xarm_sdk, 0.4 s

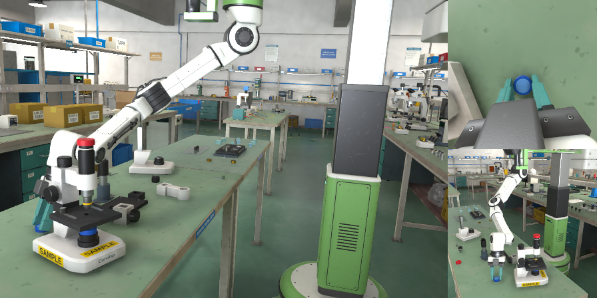R 738 524 18, 17 32 -93, 89 -47 0, 37. Base. Camera 41 1289 422, 25 -95 -19, -96 -26 5
arm.set_servo_cartesian([737.8, 523.9, 18.4, 179.8, -21.2, 62.4])
arm.set_gripper_position(330)
base.move(0.0, 0.0, 0.0)

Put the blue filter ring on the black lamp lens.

arm.set_servo_cartesian([723.6, 497.1, 44.9, 180.0, -21.0, 60.9])
arm.set_gripper_position(294)
base.move(0.3, -0.1, 0.0)
